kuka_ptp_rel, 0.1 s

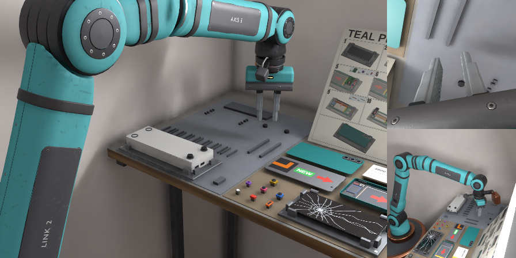R joints 34 18 86 0 76 -33, 700 -435 871, 0 1 -100, 3 100 1, 26. Camera -405 -367 1337, 90 10 -41, 10 -100 -2

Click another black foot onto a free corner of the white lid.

PTP_REL {A1 0.09, A2 1.90, A3 -2.40, A4 -0.51, A5 0.85, A6 0.94}
